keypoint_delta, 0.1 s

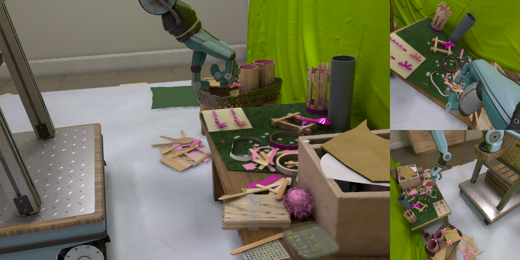R 26 313 952, -3 100 -1, 98 3 21, 11, tips 17 28 106, 18 65 108, 6 44 75, -10 40 66, -22 39 60. Camera 458, -2 39 92, 100 5 0

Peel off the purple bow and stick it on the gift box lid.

R496518547495499499503500501t499496499i500497500m500500499r500500500l501500499
